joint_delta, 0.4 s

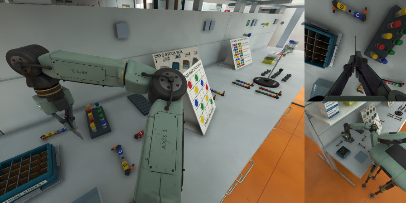R joints 38 115 -74 102 -63 100 33, 654 144 113, 1 -1 -100, 59 -81 1, 1. Torso joints 605. Base. Camera 238 -32 452, 76 -29 -57, -36 -93 0

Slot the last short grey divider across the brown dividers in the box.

R394502511535513493810499 B500500500
